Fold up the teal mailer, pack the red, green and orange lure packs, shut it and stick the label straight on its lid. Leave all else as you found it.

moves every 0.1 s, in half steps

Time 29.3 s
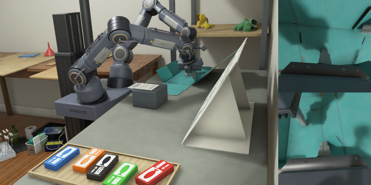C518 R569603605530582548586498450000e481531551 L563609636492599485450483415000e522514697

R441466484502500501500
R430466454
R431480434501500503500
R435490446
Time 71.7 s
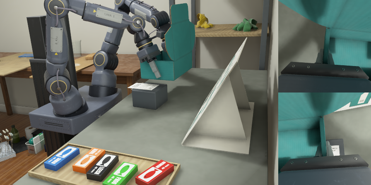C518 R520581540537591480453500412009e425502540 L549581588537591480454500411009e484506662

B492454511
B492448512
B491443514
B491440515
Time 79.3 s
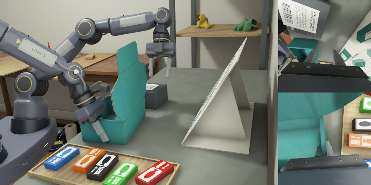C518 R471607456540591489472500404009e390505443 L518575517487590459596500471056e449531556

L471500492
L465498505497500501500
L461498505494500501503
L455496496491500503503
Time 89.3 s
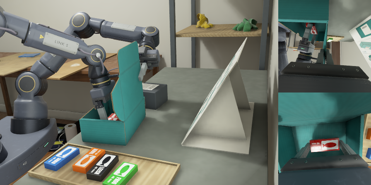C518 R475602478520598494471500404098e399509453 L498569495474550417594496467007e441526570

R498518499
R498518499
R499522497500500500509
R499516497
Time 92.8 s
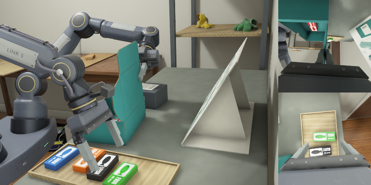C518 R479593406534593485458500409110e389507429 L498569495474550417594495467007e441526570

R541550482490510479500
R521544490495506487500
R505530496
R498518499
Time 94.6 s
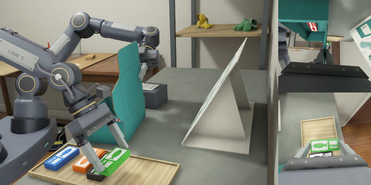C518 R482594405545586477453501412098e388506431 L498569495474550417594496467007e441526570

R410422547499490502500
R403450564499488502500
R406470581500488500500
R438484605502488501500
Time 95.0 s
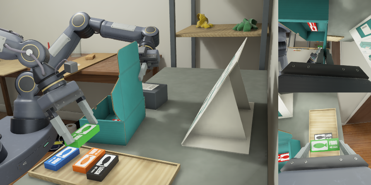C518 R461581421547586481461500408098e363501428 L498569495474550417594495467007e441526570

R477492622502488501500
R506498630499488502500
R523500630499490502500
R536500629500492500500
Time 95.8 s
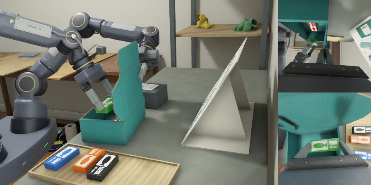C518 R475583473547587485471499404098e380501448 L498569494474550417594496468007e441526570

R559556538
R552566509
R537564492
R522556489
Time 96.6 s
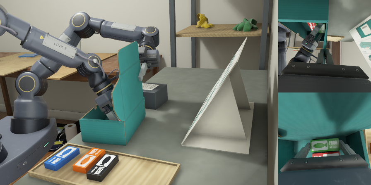C518 R487603475548587485471500404098e398509459 L498569494474550417594496467007e441526570

R499520497501500498509
R498514499
hold
hold
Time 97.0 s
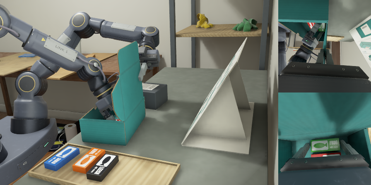C518 R487606475548586485471500404107e399509460 L498569495474550417594496467007e441526570

hold
hold
R489468502
R474434506
R446408512
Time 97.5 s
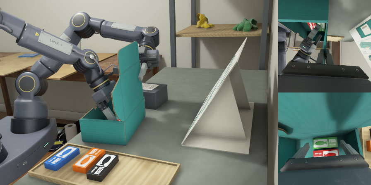C518 R483597476548586486471500404107e395507458 L498569495474550417594496467007e441526570

R425404507501500503500
R422424466503502507500
R427452419504506512500
R438480385504508515500
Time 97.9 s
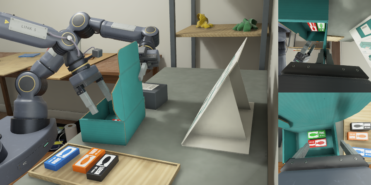C518 R469583469544589486469501405107e378501445 L498569495474550417594496467007e441526570

R446502373505510518503
R449520373505510518500
R449528380506510516500
R451532401505508513500
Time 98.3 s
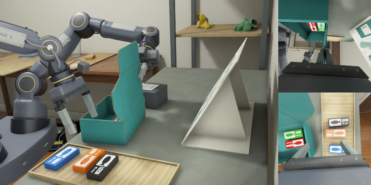C518 R457587439531594488462501407109e369501432 L498569495474550417594496467007e441526570

R459530426
R470524448501502503500
R483514469
R492506487
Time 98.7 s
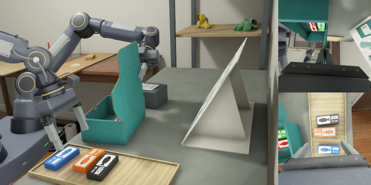C518 R452592430529595488461501408110e365501428 L498569495474550417594496467007e441526570

R496500495
hold
hold
R525510488493502488500
R552522477488504475500
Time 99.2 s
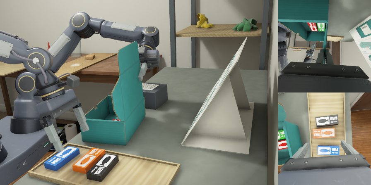C518 R454592428532594486460500408110e366501429 L498569495474550417594495467007e441526570

R552540477489504473500
R538548483490502479500
R518544491495500487500
R504530498
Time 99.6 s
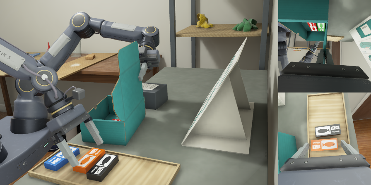C518 R463602425545587480459500409110e375502433 L498569495474550417594496467007e441526570

R498518499
R500510500
hold
R497500501
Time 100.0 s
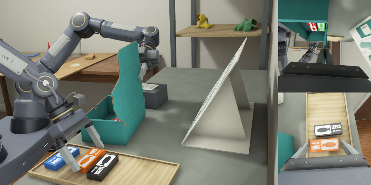C518 R463604425546587480459500409110e377502434 L498569495474550417594496467007e441526570

R497500501500500500486
hold
hold
hold
hold
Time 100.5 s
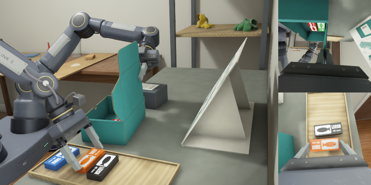C518 R463605425546587480459500409099e377502434 L498569495474550417594496467007e441526570

hold
hold
hold
R481446504
R467396506
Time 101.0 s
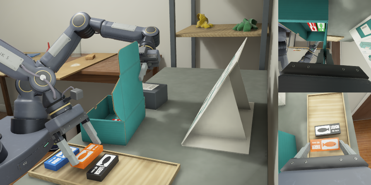C518 R461597425546587480459500409098e373501433 L498569495474550417594496467007e441526570

R469384506500496500500
R486404510500492500500
R506444555500490500500
R519478603500490500500
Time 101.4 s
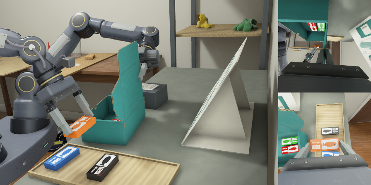C518 R459581430547587482463501407098e360501427 L498569495474550417594496468007e441526570

R531496628500490500500
R535500626500492500500e557494558
R543500624500492500500
R551500617
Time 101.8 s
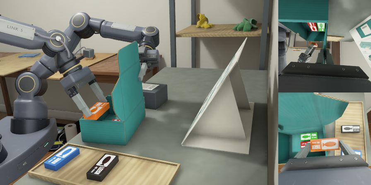C518 R468581460547587485470500405098e371500439 L498569494474550417594496468007e441526570

R561508609
R565520593
R564540551501498498500
R559556509
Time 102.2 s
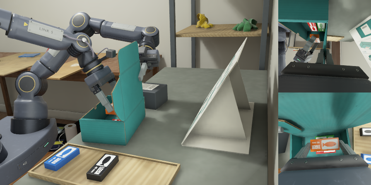C518 R480586477547587485470500404098e387504454 L498569495474550417594496468007e441526570

R540558488
R522552489
R510536492
R503522495
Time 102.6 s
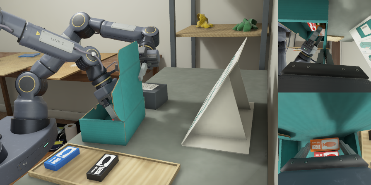C518 R487597475548587486471500404098e395507457 L498569494474550417594496467007e441526570

R501520496
R499522497500500500509
R499514497
hold
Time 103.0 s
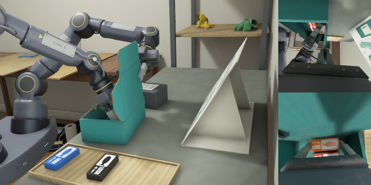C518 R487601475548587486471500404099e397508459 L498569494474550417594496467007e441526570

hold
hold
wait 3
R488468504
R477436506
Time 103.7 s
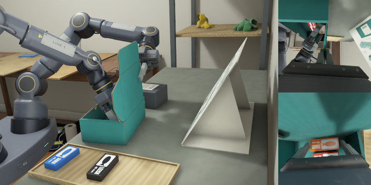C518 R486599475548587485471500404107e396508458 L498569494474550417594496467007e441526570

R475418497
R476418481500500500487
R471432458
R462450438503500502460
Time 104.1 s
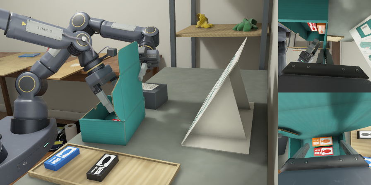C518 R482584473548587486471500404107e386503450 L498569495474550417594496467007e441526570

R457466425517498511460
R454474422531494521460
R455476423541492525460
R460472424542490527460
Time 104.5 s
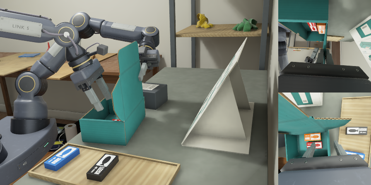C518 R473577457538592501473513405063e377502433 L498569495474550417594496467007e441526570

R471470422541490528460
R488468422537490528460
R516468424522494525500
R542472432507496522500
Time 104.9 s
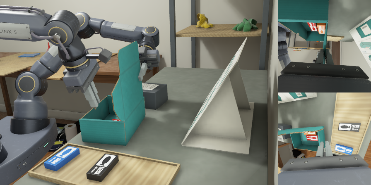C518 R469570439518594530474534410006e382506426 L498569495474550417594496467007e441526570

R562480448499498516500
R572488469500500507500
R557496512511500498500
R532504546520500492500
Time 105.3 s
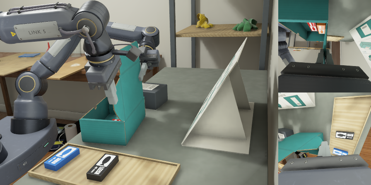C518 R483566432510593535473536411000e400514426 L498569494474550417594496467007e441526570

R497504539515500493500
R474502521
R456500518503500499500
R449502525506500499500
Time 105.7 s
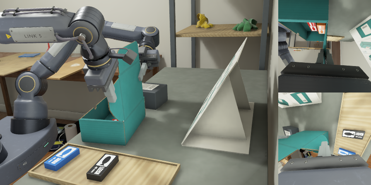C518 R480567438512590541474543414000e395511425 L497569495473550418594496467007e441526570

R455502537512500496500
R466502547518500495500
R480500554522500493500
R492500558521500495500
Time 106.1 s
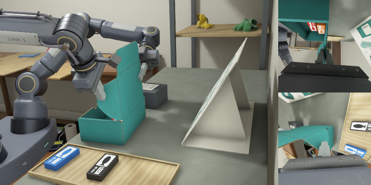C518 R472568448516584552476554420000e385508424 L497569495473550418594496466007e441526570

R508500552512500496500
R518498541
R515498525
R506498509
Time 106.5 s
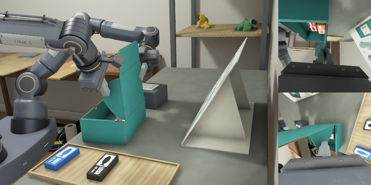C518 R475568456517581556476559423000e387508425 L498569495474550417595495468007e441526570

R501498503
hold
hold
hold
R492506502500498500500 L484502501496502485500
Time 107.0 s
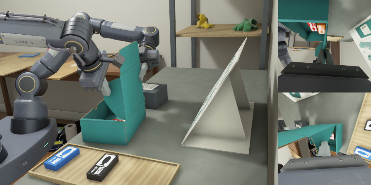C518 R475568456517581556476559423000e388508425 L498569495474550417595495468007e441526570

R483516503 L472504505491502470500
R475526505 L462510510487500455500
R468536507 L456516511484500443500
R468544507 L456522511484502435500
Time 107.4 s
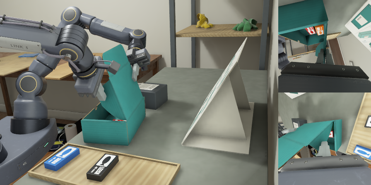C518 R470573458516581556477559422000e384507424 L491571496491547412588463471007e429519578

R471550507 L458528512483502433500
R475556505 L460534512483502433500
R476548503 L464536510484502438500
R461492493497500498500 L478524504492500463500
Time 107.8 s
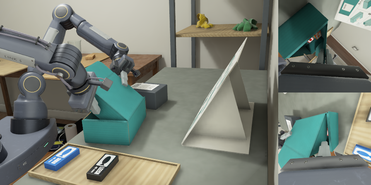C518 R465584458516581556477559422000e383507423 L484577499511534407559422479007e419517586

R444428486493500495500 Le500508514
R440392493487500494500 L496502499
R448388508481502492500
R466396535480502491500
